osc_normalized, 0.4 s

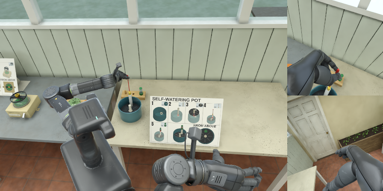R 321 -311 595, 78 26 -56, 36 -93 7, 96, tips 15 -12 123, 21 106 124, 4 106 125, -13 107 122, -28 104 102. L 401 543 306, 77 0 -64, 0 -100 -1, 0, tips 15 -38 124, 16 -59 125, 7 -43 70, -10 -41 62, -21 -39 57. Base. Camera -38 -465 1173, 35 64 -69, 85 -53 -6

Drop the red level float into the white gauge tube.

[-0.001, -0.002, 0.000, 0.000, 0.000, 0.000, -1.00, 0.000, 0.000, 0.000, 0.000, 0.000, 0.000, 0.000, 0.000, 0.000, 0.000, 0.000, 0.000, 0.000, 0.000, 0.000, 0.000, 0.006, -0.303, 0.000, 0.000, 0.000, 1.00, 0.000, 0.000, 0.000, 0.000, 0.000, 0.000, 0.000, 0.000, 0.000, 0.000, 0.000, 0.000, 0.000, 0.000, 0.000, 0.000, 0.000, 0.000]
